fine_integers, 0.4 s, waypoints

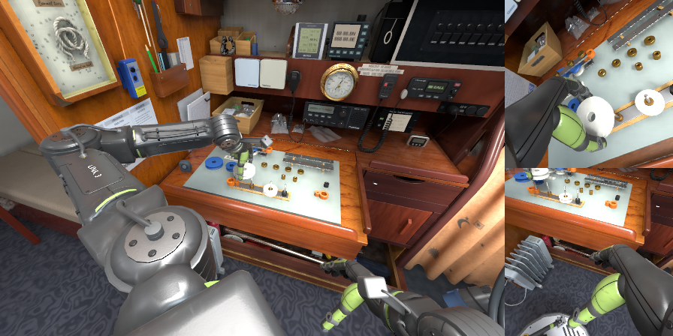R 281 141 63, -42 30 -86, 73 67 -12, 96, tips 15 -12 123, 21 106 124, 4 106 125, -13 107 122, -28 104 102. L 315 555 98, 0 0 -100, -71 -70 0, 69, tips 15 -3 125, 24 -87 125, 6 -87 125, -10 -43 56, -22 -42 51. Base. Head 59 38. Camera 64 78 529, 40 67 -62, 86 -51 0
28135,14097,6332,-10889,-23690,-1382,9600,1496,-1203,12306,2111,10565,12424,395,10633,12532,-1254,10669,12163,-2814,10436,10223,31525,55501,9813,-28979,12057,38,6911,1491,-288,12478,2382,-8688,12539,611,-8709,12525,-997,-4255,5610,-2177,-4162,5073,0,0,0,10372,6716

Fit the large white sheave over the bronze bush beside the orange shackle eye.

28128,14102,6356,-10885,-23680,-1381,9600,1492,-1200,12307,2112,10562,12425,393,10631,12533,-1256,10666,12164,-2815,10434,10224,33461,53576,6937,-28638,12883,-42,5413,1584,-1941,12455,2296,-7738,12532,610,-7763,12417,-1028,-4196,5632,-2100,-4086,5112,9,-11,-3,10367,6714
